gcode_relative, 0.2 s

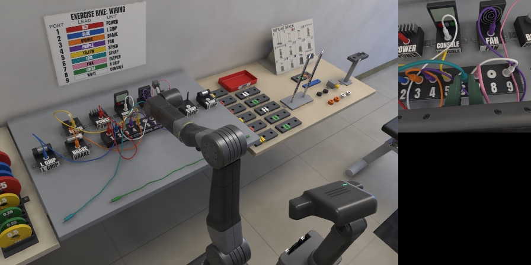R 688 -58 94, 65 0 -76, -1 -100 -1, 10. Base. Camera -215 483 974, 54 -50 -68, -60 -79 12

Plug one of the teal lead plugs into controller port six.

G91 G1 X10.8 Y5.1 Z4.0 A0.0 B0.0 C0.0 S0.0
